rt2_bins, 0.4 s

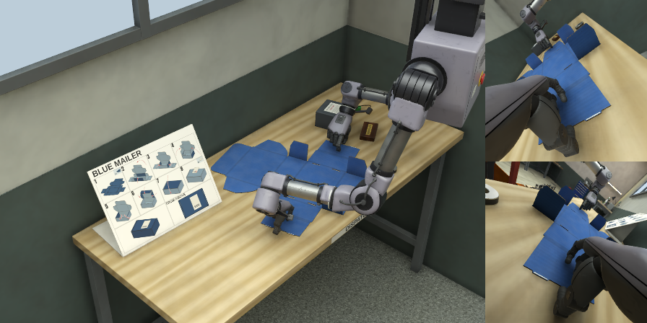R 402 -271 0, 0 7 -100, 7 100 7, 29, tips 15 16 108, 24 76 110, 5 44 74, -11 40 66, -27 37 60. L 402 271 0, 1 -7 -100, -7 100 -7, 29, tips 15 -16 108, 24 -76 109, 5 -44 75, -11 -40 67, -27 -37 59. Base. Camera -286 1792 1451, 39 -71 -58, -88 -48 -1

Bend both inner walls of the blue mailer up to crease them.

0 128 131 128 128 128 128 178 128 128 128 128 128 128 128 128 128 128 128 128 128 128 128 128 125 127 128 128 128 180 128 127 128 128 128 128 128 128 128 128 128 128 128 128 128 128 128 128
